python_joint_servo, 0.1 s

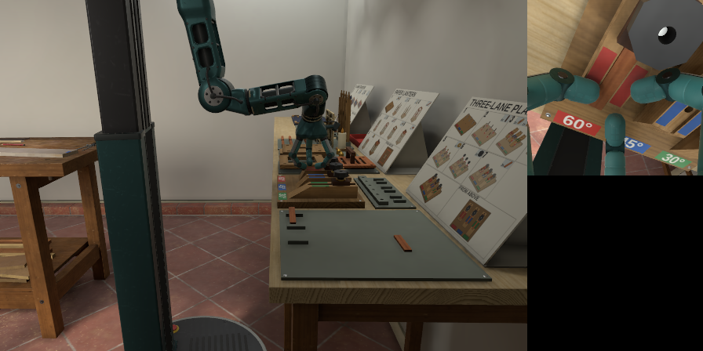R joints 13 2 97 41 -99 94, 397 -1 48, 0 0 -100, -17 -98 0, 29, tips 0 -23 136, 20 12 136, -20 11 137. Torso joints 841. Base. Camera 116 -1043 321, 13 96 -26, 99 -14 -1
arm.servo_j([0.228, 0.044, 1.694, 0.709, -1.735, 1.640])
arm.gripper.move(0.029)
arm.move_thumb(0.000, -0.023, 0.136)
arm.move_index(0.020, 0.012, 0.136)
arm.move_middle(-0.020, 0.011, 0.137)
torso.move(0.841)
base.move(0.000, 0.000, 0.000)

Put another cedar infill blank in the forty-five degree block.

arm.servo_j([0.228, 0.044, 1.712, 0.711, -1.749, 1.652])
arm.gripper.move(0.030)
arm.move_index(0.020, 0.012, 0.137)
arm.move_middle(-0.019, 0.012, 0.137)
base.move(0.000, 0.000, -0.001)
